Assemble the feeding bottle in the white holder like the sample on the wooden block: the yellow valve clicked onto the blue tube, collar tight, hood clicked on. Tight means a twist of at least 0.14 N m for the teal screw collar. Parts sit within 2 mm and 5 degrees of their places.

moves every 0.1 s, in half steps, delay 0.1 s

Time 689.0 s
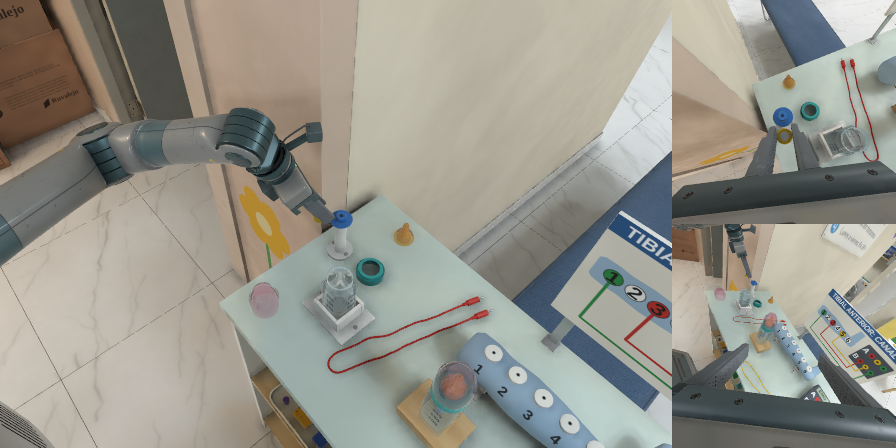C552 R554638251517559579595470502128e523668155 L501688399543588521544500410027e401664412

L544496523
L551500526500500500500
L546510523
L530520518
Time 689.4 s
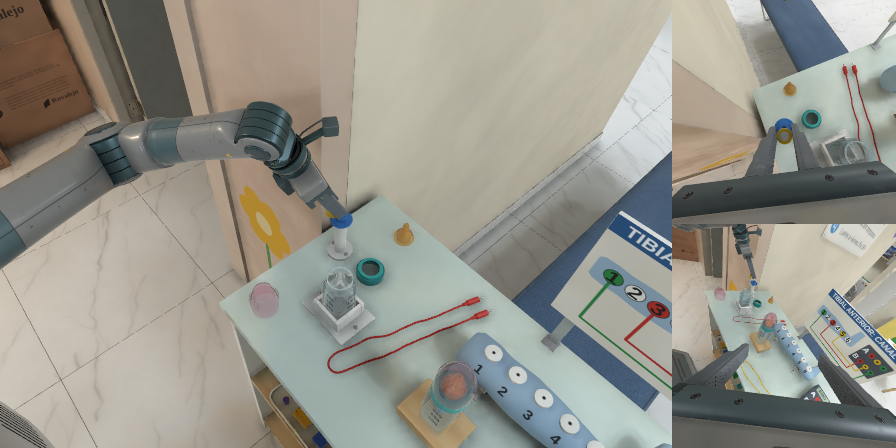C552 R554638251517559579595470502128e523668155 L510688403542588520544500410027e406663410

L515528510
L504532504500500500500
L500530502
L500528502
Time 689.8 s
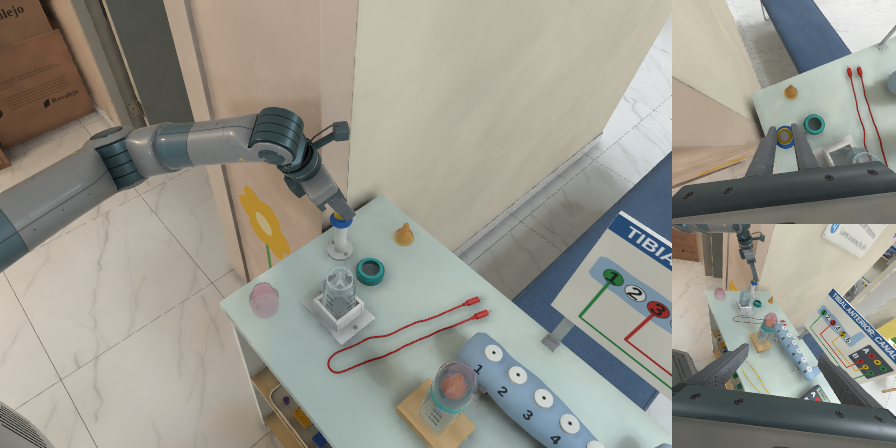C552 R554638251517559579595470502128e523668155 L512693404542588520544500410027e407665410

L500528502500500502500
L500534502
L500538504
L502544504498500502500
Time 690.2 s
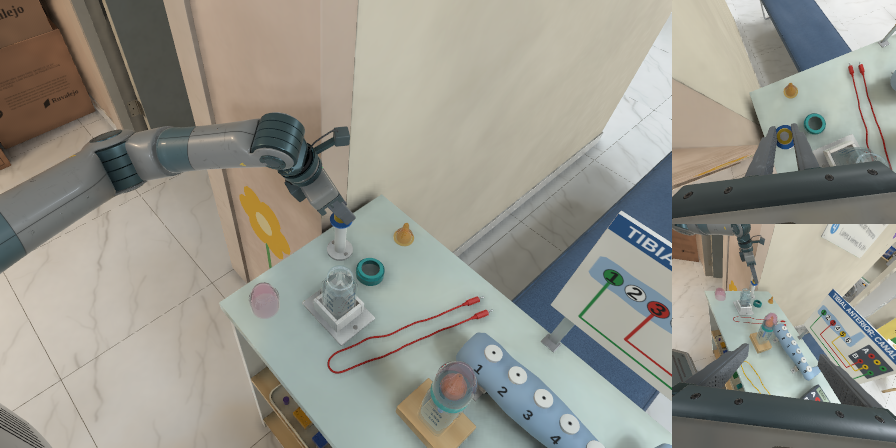C552 R554638251517559579595470502128e523668155 L512695404542588521544500410027e407667409

L500538504
L500536504
L500528504
L498514502
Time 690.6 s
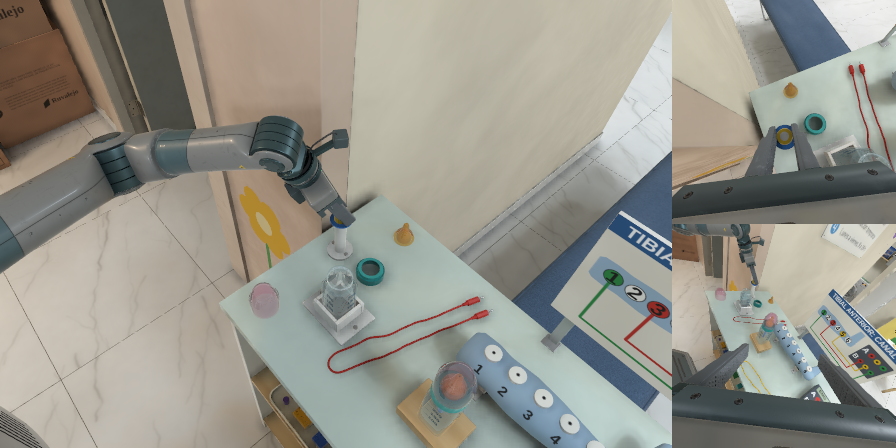C552 R554638251517559579595470502128e523668155 L512696404543588520544500410027e406667409

L496502502500500502500
L496488500
L496478500
L496470500
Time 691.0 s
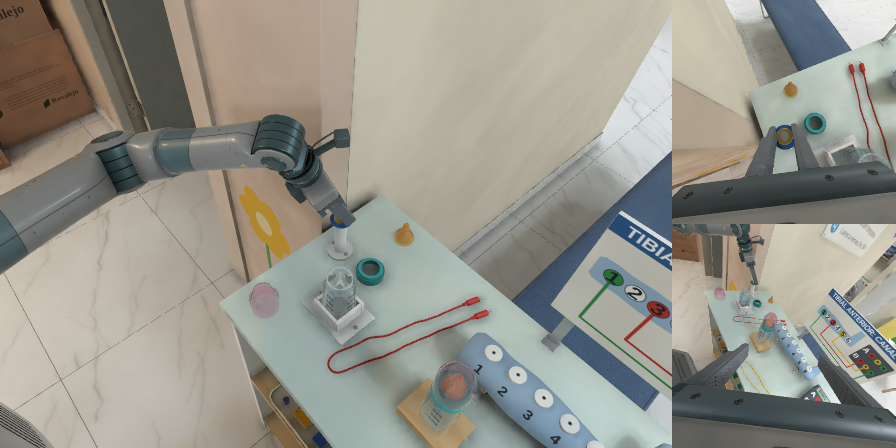C552 R555638251517559579595470502128e523668155 L512694404542589520544500410027e407666409

L494474497500500498500
hold
L496494500
hold
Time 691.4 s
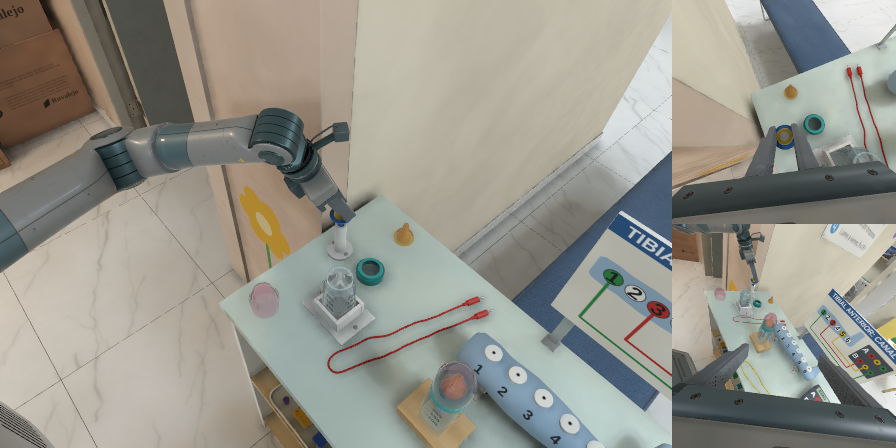C552 R554638251517559579595470502128e523668155 L511692404542588520544500410027e407665410

hold
hold
hold
L498482500
L498462500
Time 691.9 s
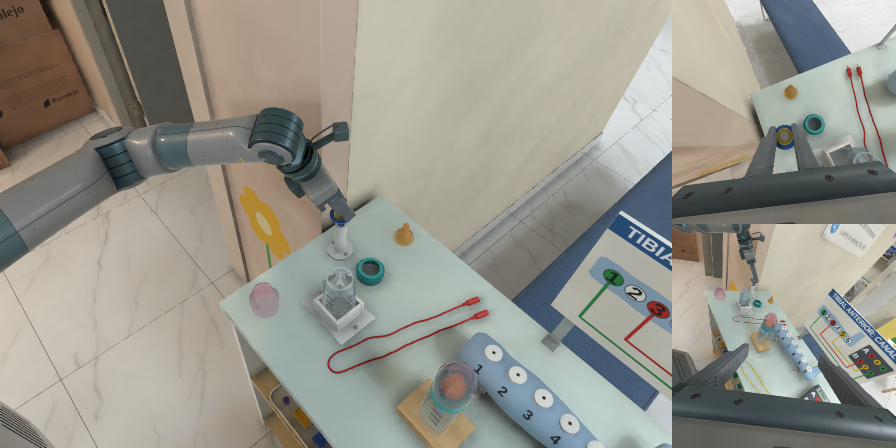C552 R554638251517559579595470502128e523668155 L511691404542588520544500410027e407665410

L498430500
L496406500e526452501
L496388500
L496384496
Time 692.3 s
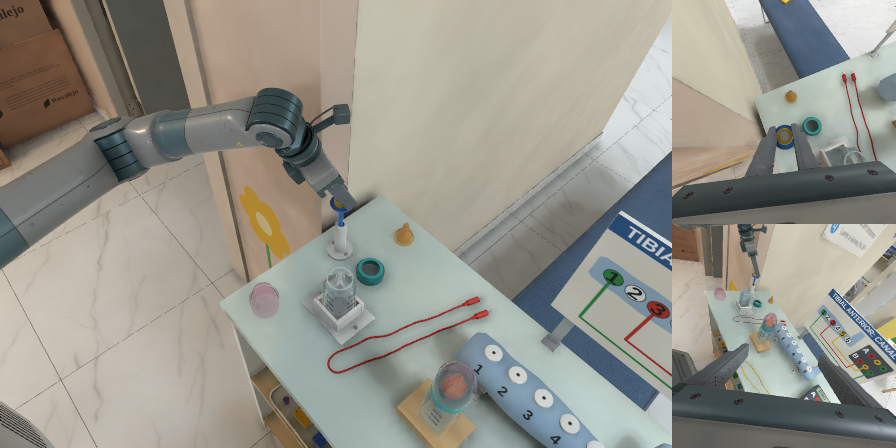C552 R554638251517559579595470502128e523668155 L511679404542588520544500410027e410658410

L497388477500508500500e522414505
L497400455500520500500e513414506
L496424431502532500500
L496452415500540500500
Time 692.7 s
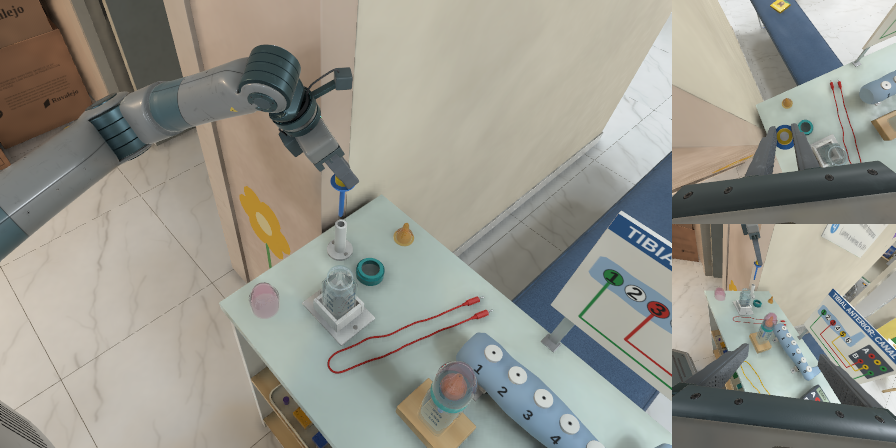C552 R554638251517559579595470502128e523668155 L511662398544588517536500407027e412645411

L495474405500544500500
L496484401498546500500
L496488401498546500500
L494492401498546500500
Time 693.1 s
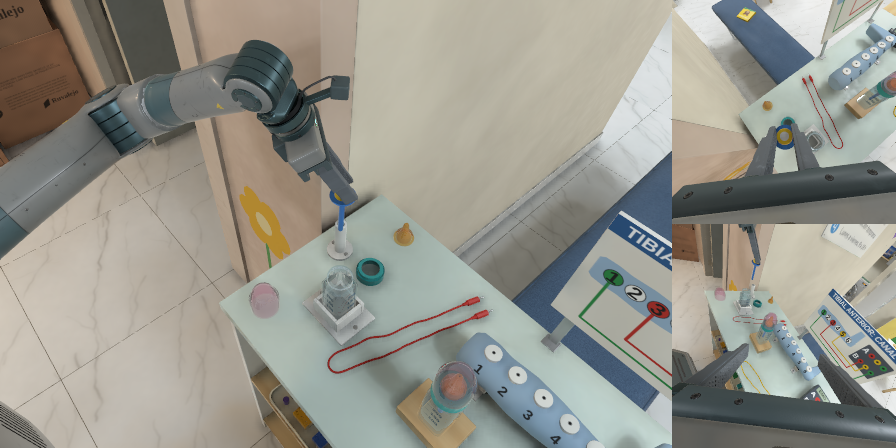C552 R554638251517559579595470502128e523668155 L511658381547588504508500400027e415643410

L493506403500544500500
L493524409500542500500
L494554433500530500500
L497580459498518500500
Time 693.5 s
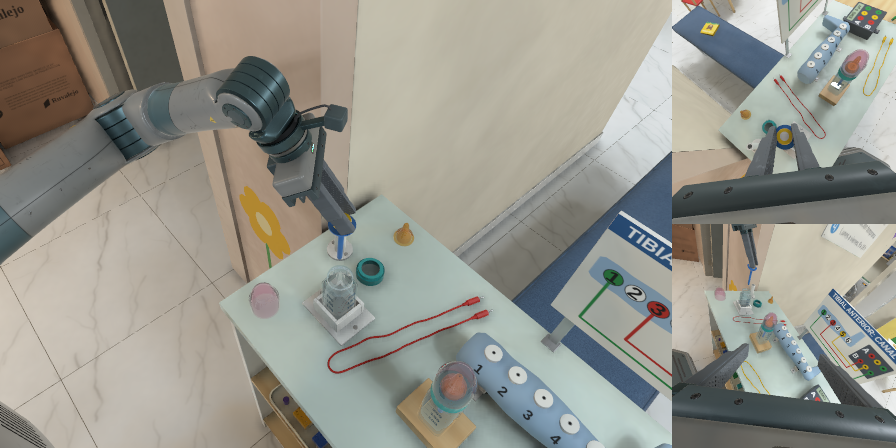C552 R554638251517559579595470502128e523668155 L511662368547588495488500401027e417646409

L496598481498508500500
L497602494
L496592500
L496578500
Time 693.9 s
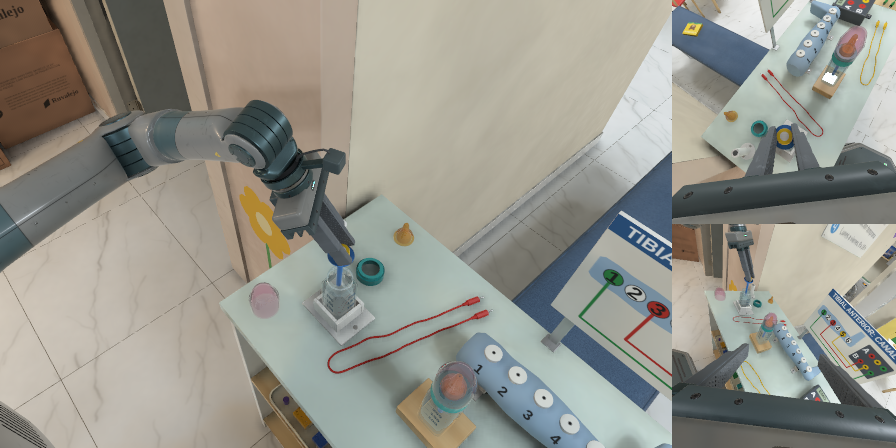C552 R554638251517559579595470502128e523668155 L511678365546588492485500401027e414657408

L496558500
L498542500
L498532500
L498524500
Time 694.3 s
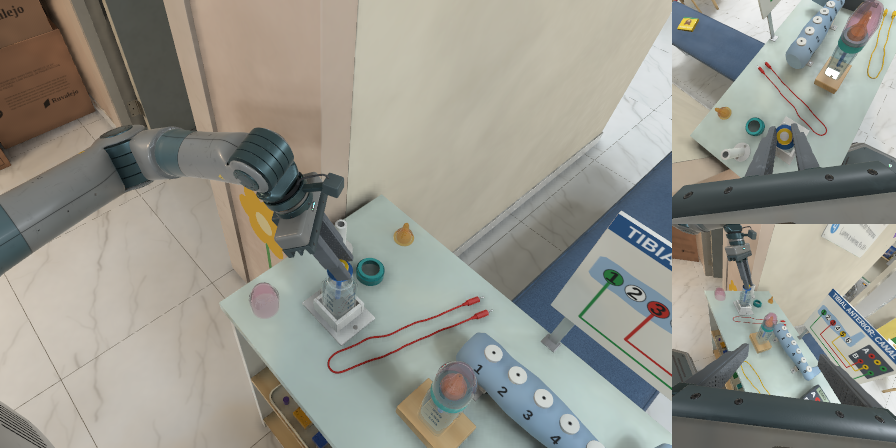C552 R554638251517559579595470502128e523668155 L511687365546588492485500401027e412663408

L498516500
L496508500
hold
hold
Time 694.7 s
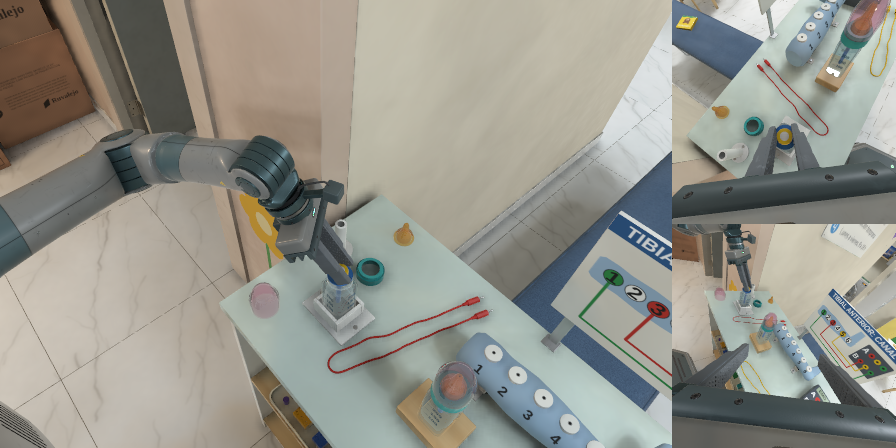C552 R554638251517559579595470502128e523668155 L511689365546588492485500401027e412664408

hold
L498498500500500500521
hold
hold
hold
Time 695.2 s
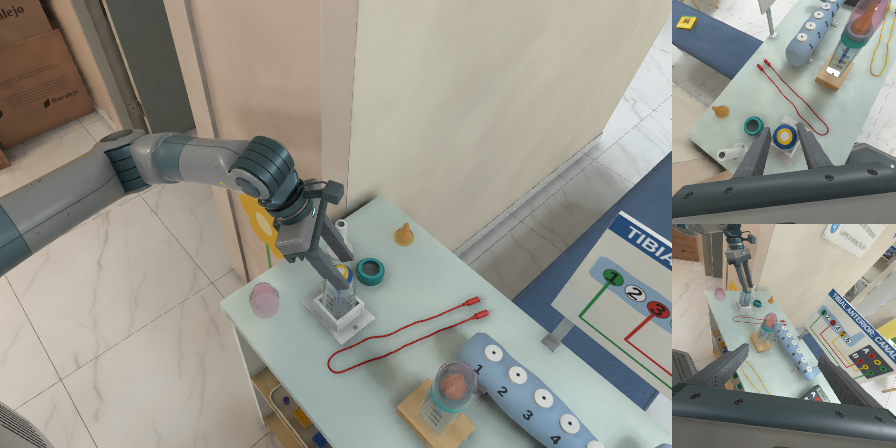C552 R554638251517559579595470502128e523668155 L511689365546588492485500401048e412664408

L496490500
L496476502
L501458506500496500500
L512440520500490500500
L526448537500480500503
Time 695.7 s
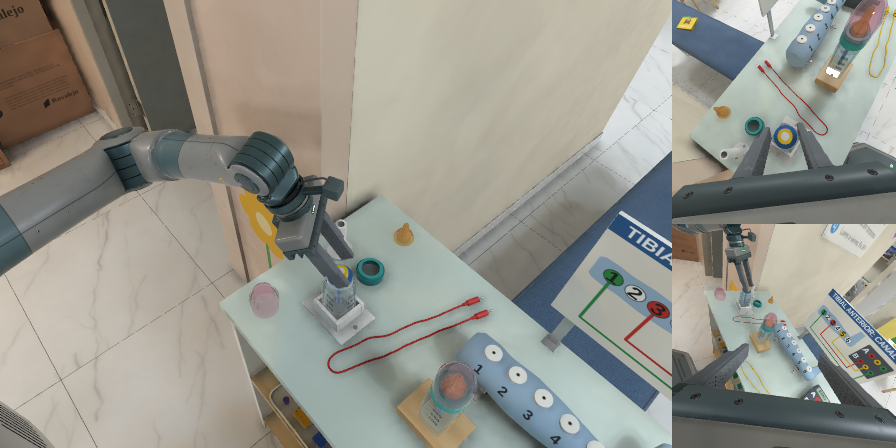C552 R554638251517559579595470502128e523668155 L511685366546588493486500401048e413661408

L539478559500470500500
L550516574500462500500
L556538585502456498500
L558546587502454498504
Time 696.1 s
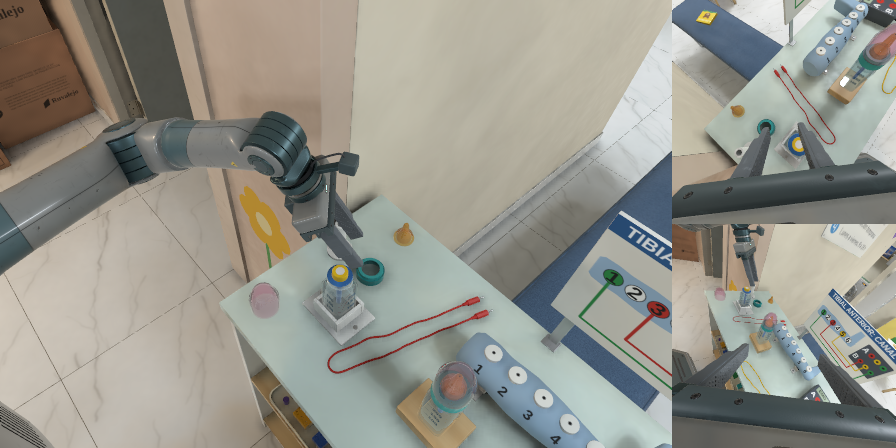C552 R554638251517559579595470502128e523668155 L518682375546589500502499400051e417659407

L558548587502454498500
L558548587502454498500
L556548587500454498500
L556548585500454498504
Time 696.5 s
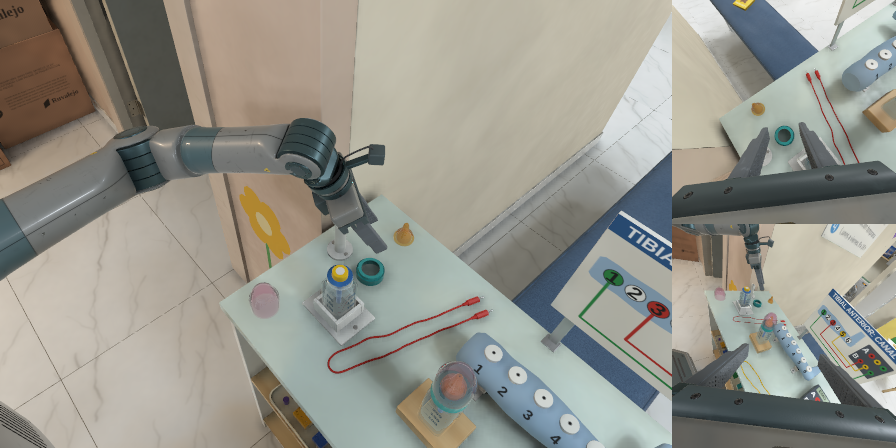C552 R554638251517559579595470502128e523668155 L529691391544589514531500405055e422660403

L554552585502452500500
L550556574502454500500
L543562563502456498500
L531560548502462498500
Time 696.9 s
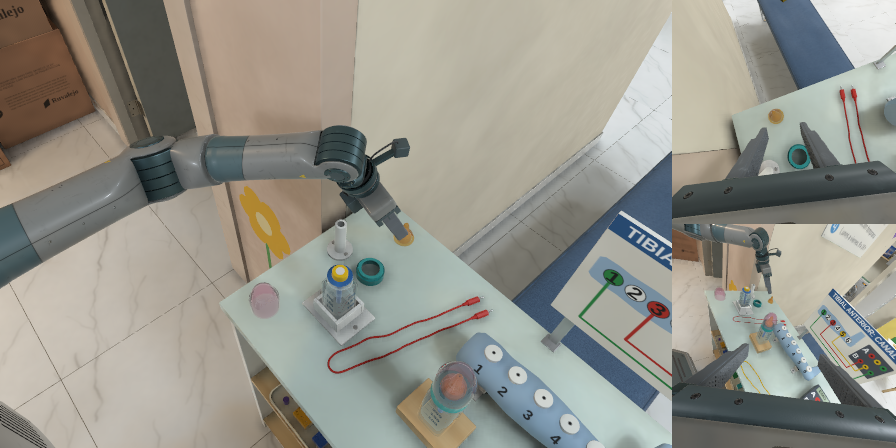C552 R554638251517559579595470502128e523668155 L537699403539589524552500414059e430662398

L518552532502470498500
L510536517502480498500
hold
L500506502
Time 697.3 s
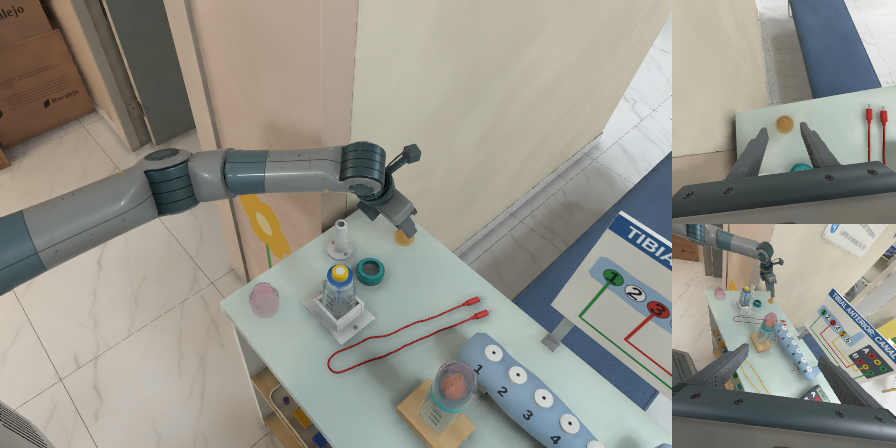C552 R554638251517559579595470502128e523668155 L541708408535588531565500424059e433664394

L498500500
hold
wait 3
L502508504
L507520509
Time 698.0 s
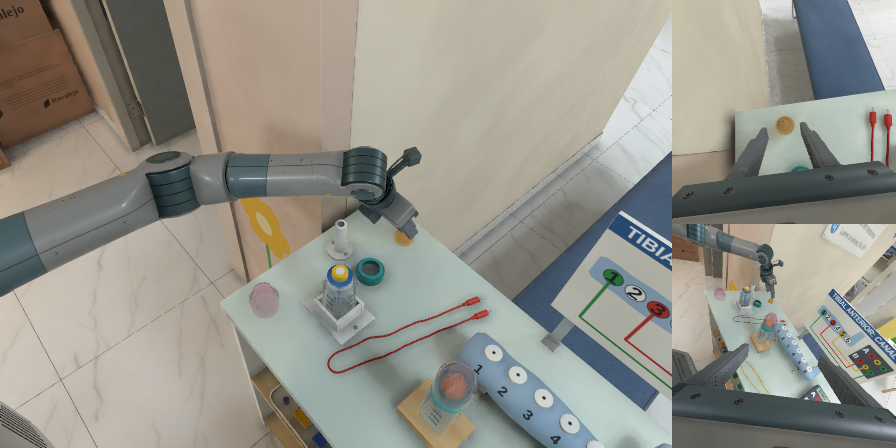C552 R554638251517559579595470502128e523668155 L541708408535588531566500425059e433664394

L514536514
L520546516
L520550518498500500500
L520548518
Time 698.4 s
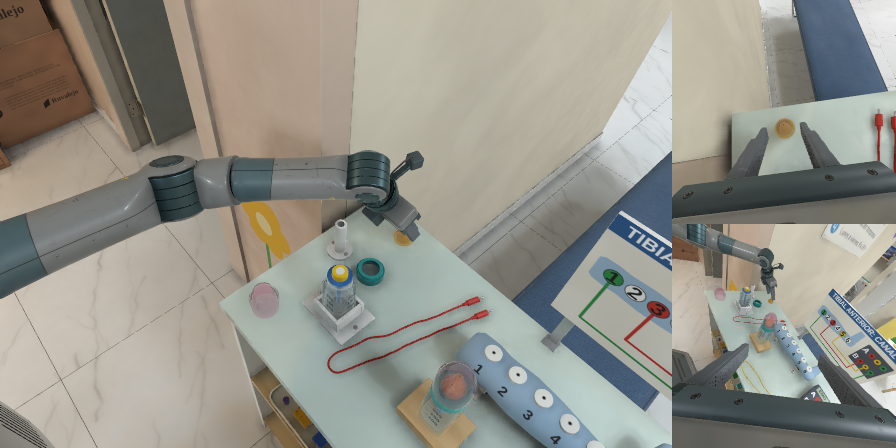C552 R554638251517559579595470502128e523668155 L544714411535588531566500425059e436666391

L514540516
L511532513
L505518507
hold
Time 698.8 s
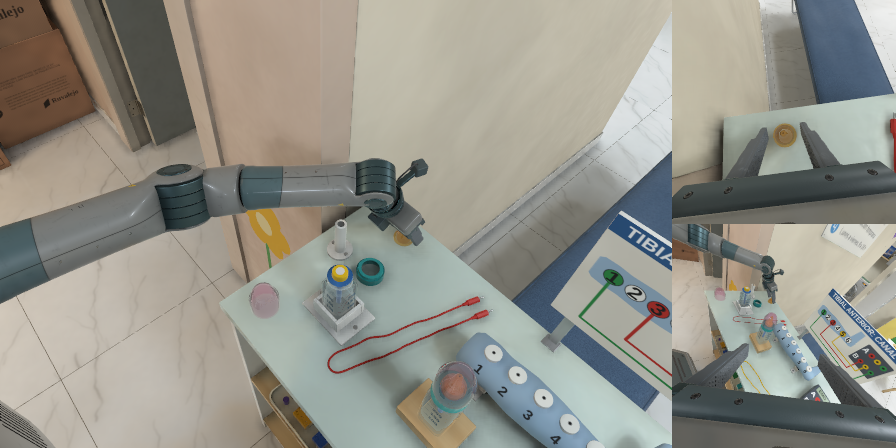C552 R554638251517559579595470502128e523668155 L547721413535589530566500425059e438668389

L500500500
hold
L498498500500500500460
L498498500500500500460
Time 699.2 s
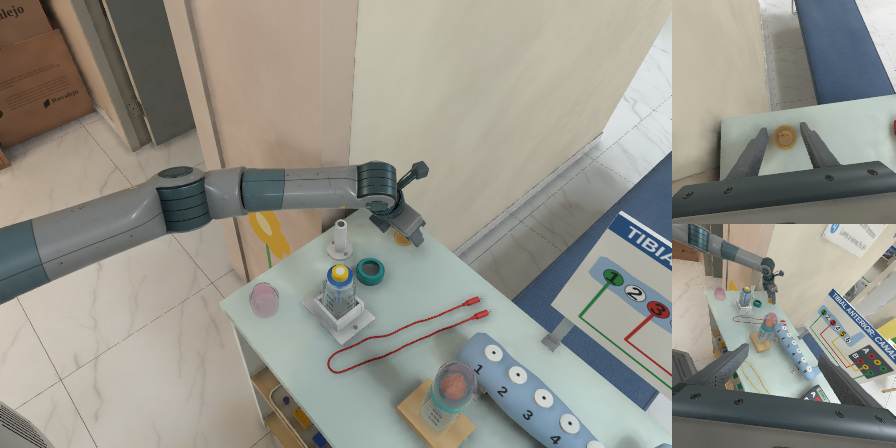C552 R554638251517559579595470502128e523668155 L547722413535589530566500424041e438668389

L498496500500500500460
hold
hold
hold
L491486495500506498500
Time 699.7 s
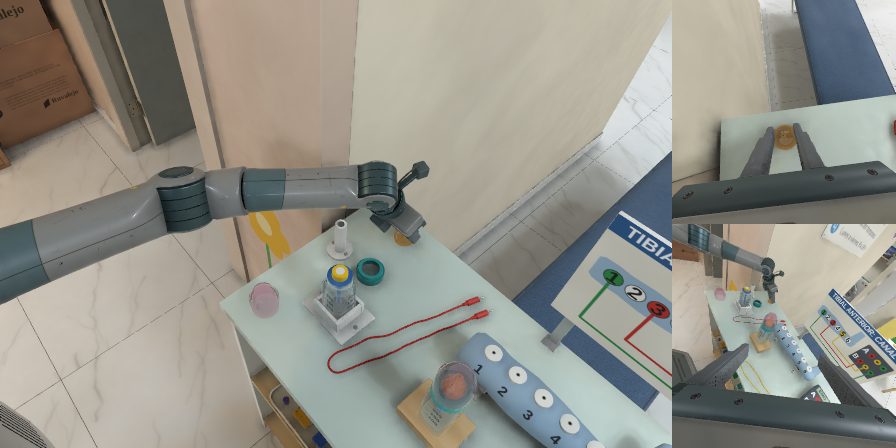C552 R554638251517559579595470502128e523668155 L547722413535589530566500424035e438668389

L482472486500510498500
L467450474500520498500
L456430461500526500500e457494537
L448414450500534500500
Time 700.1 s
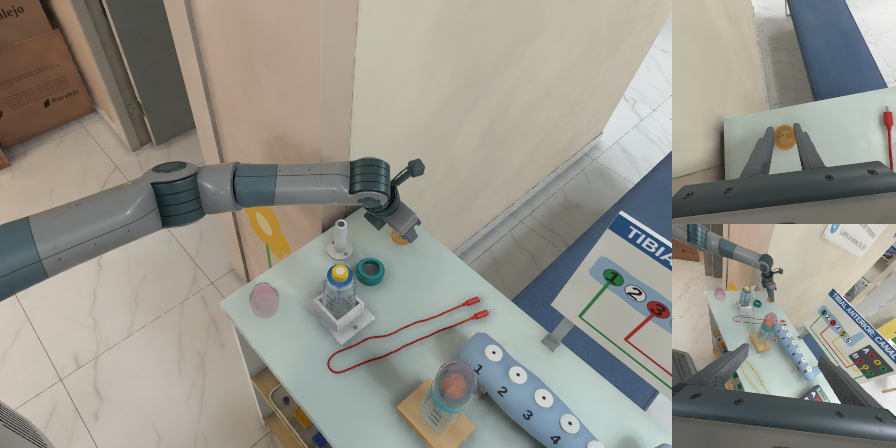C552 R554638251517559579595470502128e523668155 L543716410539588528559500419036e433667394

L443406439500538502500
L440404430500540502500
L440404425500542502500
L441408419498542502500
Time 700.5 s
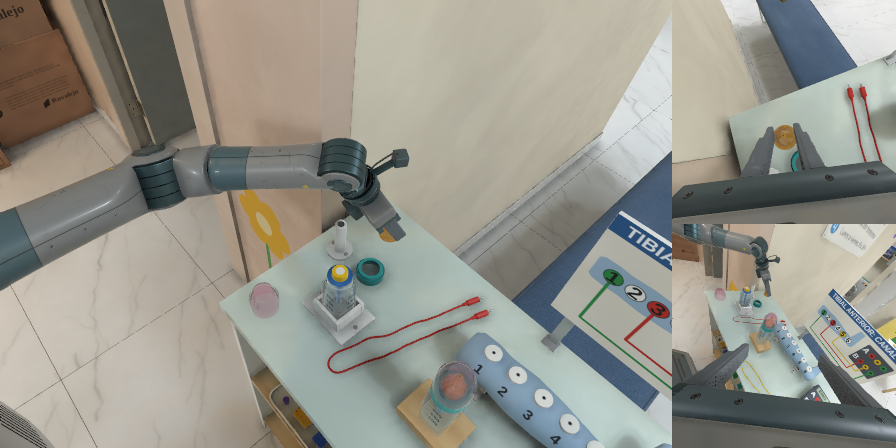C552 R554638251517559579595470502128e523668155 L533699398544588518537500407035e424664401

L442410413498542502500
L443414407498542502500
L445418401498542500500
L445422399498542500500
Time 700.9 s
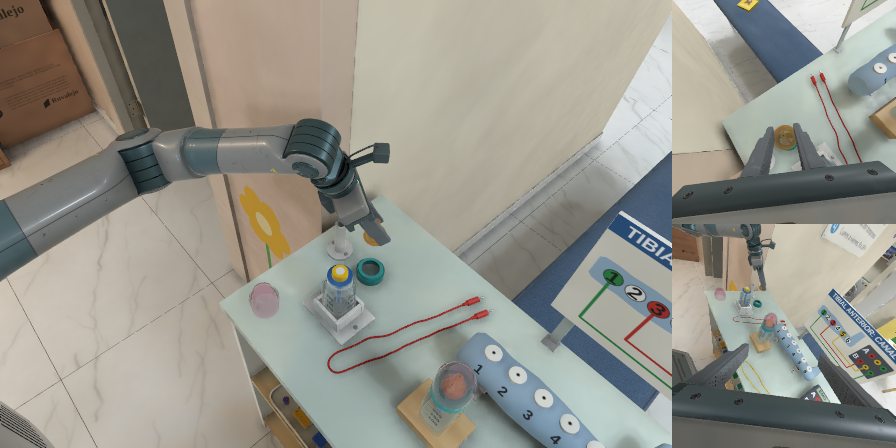C552 R554638251517559579595470502128e523668155 L526687385547588508518500402035e420659405

L447426399500542500500
L449436403500542502500
L456452414500538502500
L467480440498532502500
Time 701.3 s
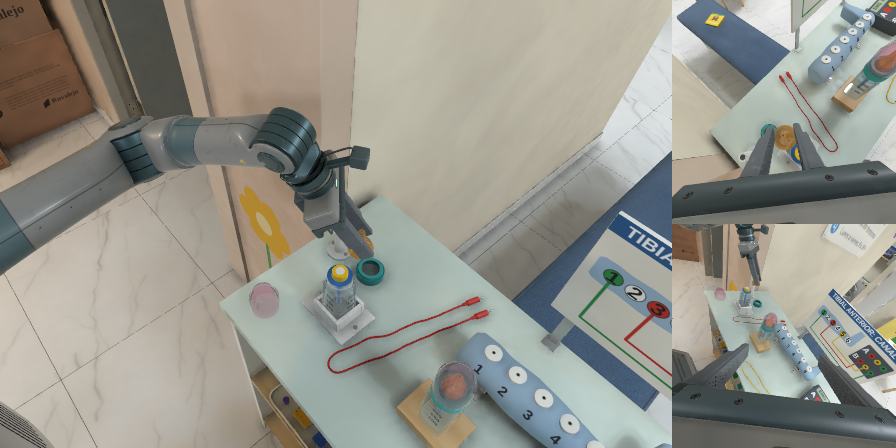C552 R554638251517559579595470502128e523668155 L518676369547588498495500400035e419655406

L480504463498524502500
L490514485
hold
L496502498
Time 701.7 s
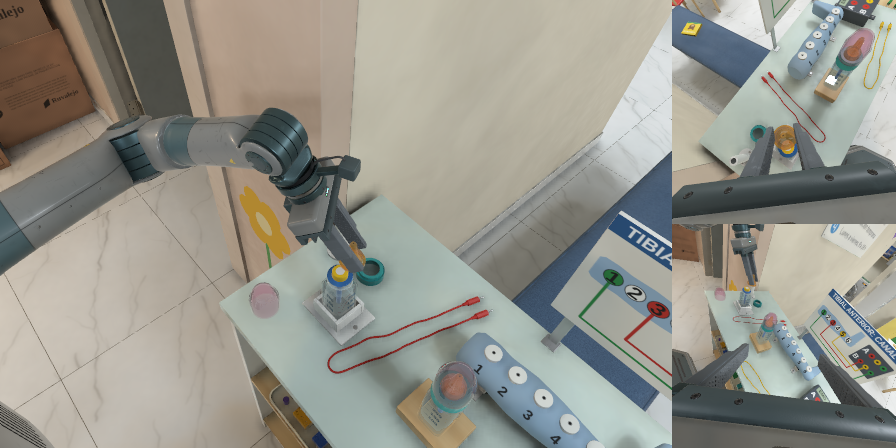C552 R554638251517559579595470502128e523668155 L516677365546588492485499401035e418656406

hold
hold
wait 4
L488508503
L477520503
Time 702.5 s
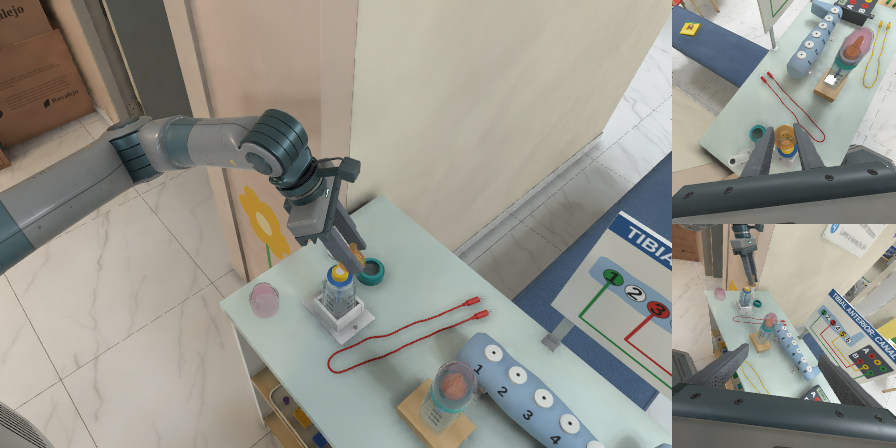C552 R554638251517559579595470502128e523668155 L515677365546588492485499401035e418656407

L471534505502502498500
L471542505
L479540504
L488536501500500502500
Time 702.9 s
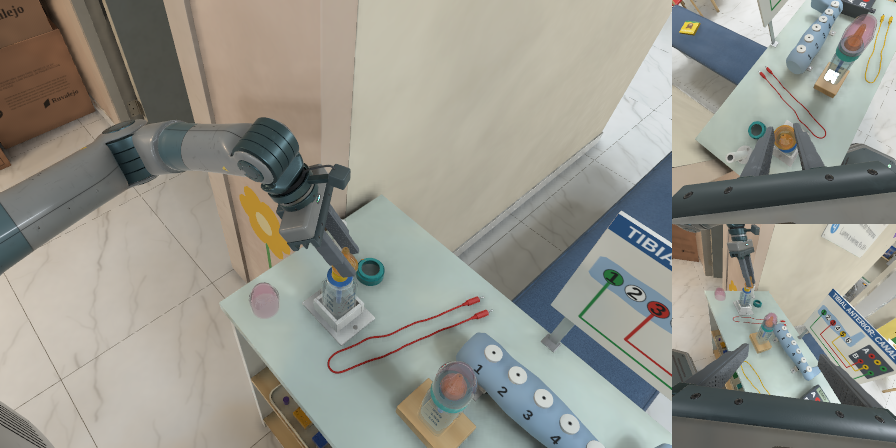C552 R554638251517559579595470502128e523668155 L512683365547588493484500401035e413661408

L496532500
L500528500
L500528502
L500534504500500502500
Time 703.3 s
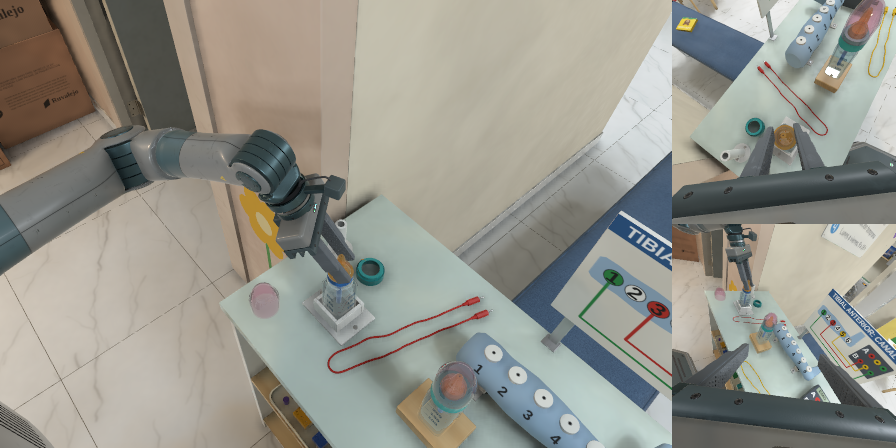C552 R554638251517559579595470502128e523668155 L511687365546588493484500401035e412663408

L502536504
L502534504
hold
hold
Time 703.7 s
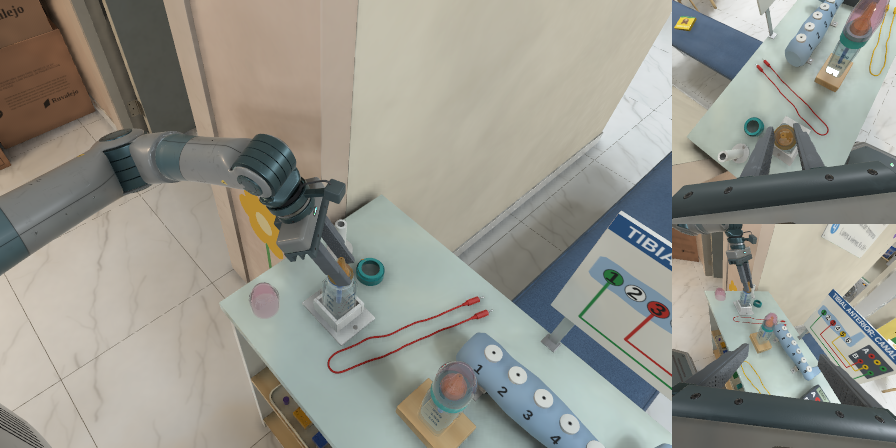C552 R554637251517559579595470502128e523668155 L511689365546588492484500401035e412664408

L502534504
hold
hold
R500498502
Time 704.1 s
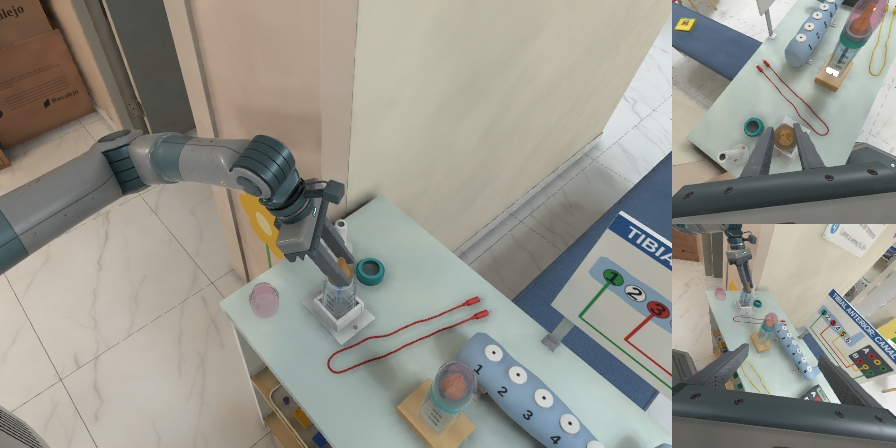C552 R554638251517559579595470502128e523668155 L511689365547588492483500401035e412664408

L500526502
L498518502
L498510502502498502500
L496500500
L496496500502498500525
L496494500
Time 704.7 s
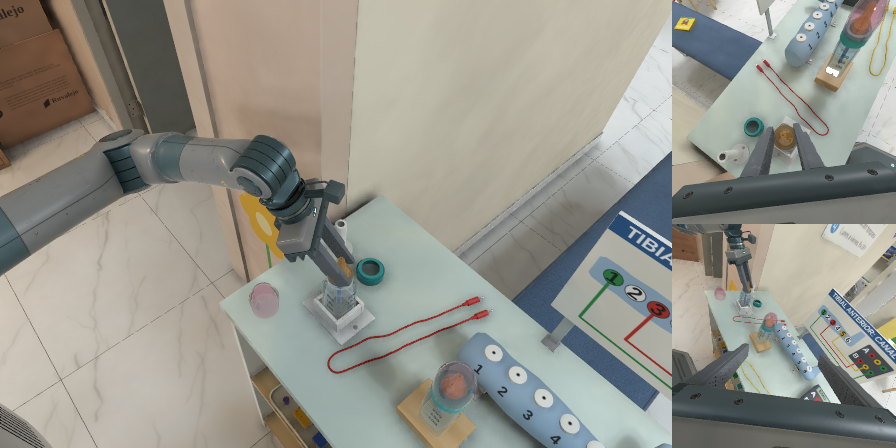C552 R555638251517559579595470502128e523668155 L511689365546588492484500401035e412664408

hold
hold
L496488500
L496472500
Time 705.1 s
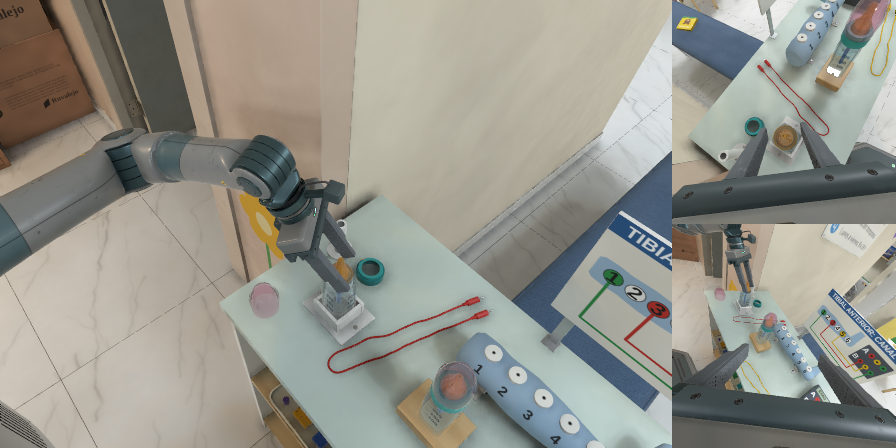C552 R554638251517559579595470502128e523668155 L511688365546588493484501401060e412663408

L498444502498500500500
L502412504498498502500
L512406520495490505512
L526426539492478513500
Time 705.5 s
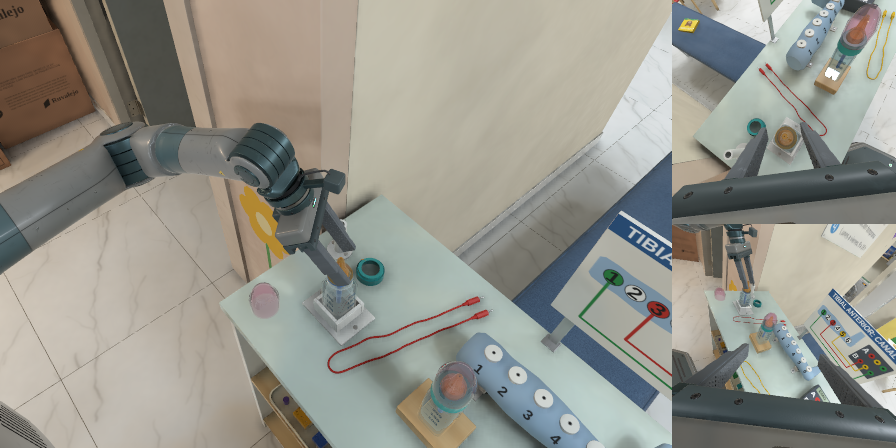C552 R554638251517559579595470502128e523668155 L512677366546589493486499401060e415656408

L538466555487468521519
L541500561487460525500
L538530557487458525500
L529552546489456523500
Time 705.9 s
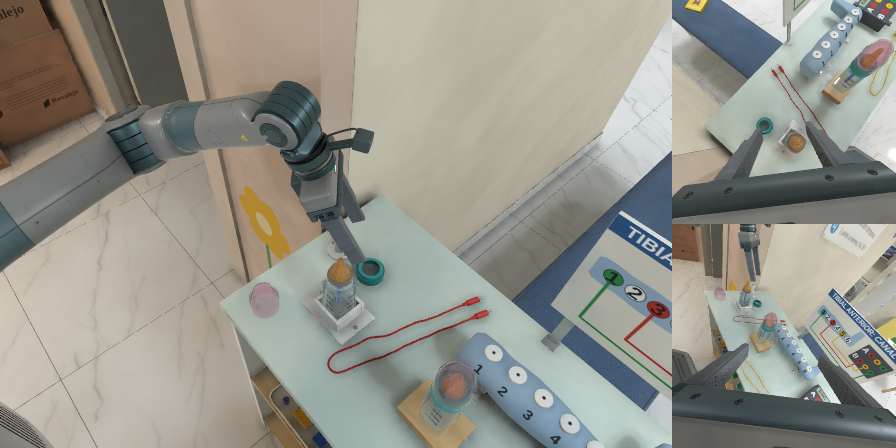C552 R554638251517559579595470502128e523668155 L518674374537593494503492400079e423649405

L522568539491456523500
L518578534493456523500e538524470
L516584534493456523500
L517586530495456524500
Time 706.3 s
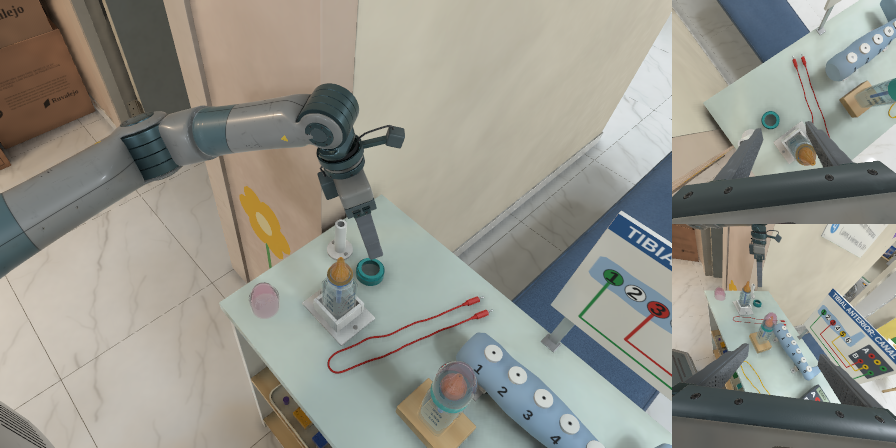C552 R554638251517559579595470502128e523668155 L522685381525597496528489405079e429652401

L515586530497456522500
L513584528499456522500
L509584523499456522500
L506582519500456520500
